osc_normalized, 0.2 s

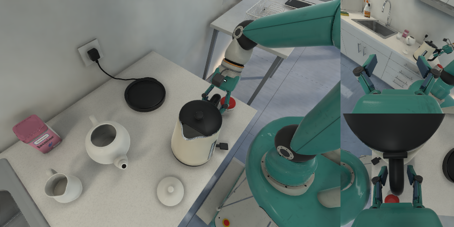R 122 -453 1043, 48 5 -87, 10 -100 0, 50. L 388 61 1153, 37 -92 -11, -86 -38 33, 96. Camera 460 -349 1498, -43 -36 -83, -65 76 1

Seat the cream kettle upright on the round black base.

[0.031, 0.006, -0.057, 0.000, 0.000, 0.000, -0.04, 0.000, 0.000, 0.000, 0.000, 0.000, 0.000, -1.00]
